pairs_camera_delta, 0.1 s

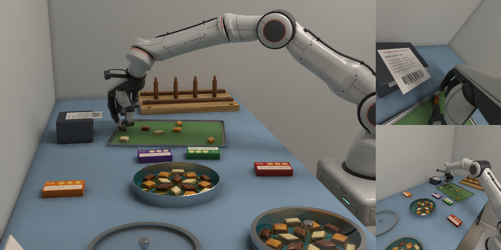R -226 0 1702, 0 96 29, -52 -25 82, 25, tips 24 34 154, 24 99 156, 9 62 105, -14 57 94, -30 55 85. Base. Camera 526, 0 -96 -30

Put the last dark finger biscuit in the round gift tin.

position x=+0 y=+1 z=+0 rotation rx=+0.0 ry=+0.1 rz=+0.2 grip=-1 thumb thumb_x=+0 thumb_y=+0 thumb_z=+0 middle middle_x=+0 middle_y=+0 middle_z=+0 little little_x=+0 little_y=+0 little_z=+0 | base forward=+0 left=+0 turn_left=+0.0
